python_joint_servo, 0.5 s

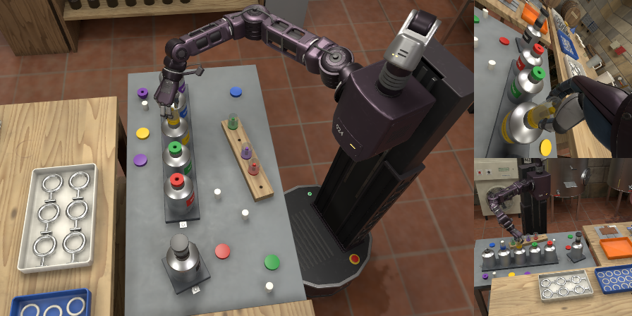R joints 69 76 -73 81 111 -56 -44, 494 -397 225, 1 0 -100, 78 63 1, 33, tips 13 10 104, 21 55 105, 5 56 105, -8 36 47, -19 35 43. Torso joints 700. Base. Camera 715 400 1250, -27 -45 -85, -88 47 4
arm.servo_j([1.200, 1.333, -1.272, 1.409, 1.929, -0.982, -0.763])
arm.gripper.move(0.033)
arm.move_thumb(0.013, 0.010, 0.104)
arm.move_index(0.021, 0.055, 0.105)
arm.move_middle(0.005, 0.056, 0.105)
arm.move_ring(-0.008, 0.036, 0.047)
arm.move_little(-0.019, 0.035, 0.043)
torso.move(0.700)
base.move(0.000, 0.000, 0.000)

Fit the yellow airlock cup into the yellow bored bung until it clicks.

arm.servo_j([1.163, 1.321, -1.282, 1.382, 1.943, -0.952, -0.798])
arm.gripper.move(0.015)
arm.move_thumb(0.017, 0.058, 0.084)
arm.move_index(0.017, 0.033, 0.096)
arm.move_middle(0.004, 0.034, 0.094)
arm.move_little(-0.018, 0.035, 0.043)
torso.move(0.699)
